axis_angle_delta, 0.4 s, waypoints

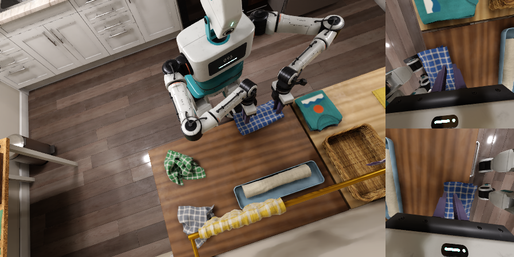R 363 -21 922, 17 -4 -98, -95 25 -18, 20. L 407 147 922, 17 -5 -98, 95 -25 17, 20. Base. Camera 662 -355 1976, -36 6 -93, 49 86 -14

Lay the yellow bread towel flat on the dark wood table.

right position: 0.1 -0.1 0.0; rotation: 0.69 0.71 -0.16 0.1
left position: 0.1 -0.2 0.0; rotation: 0.72 0.68 -0.08 0.1
base: 1.3 -0.2 -10.9
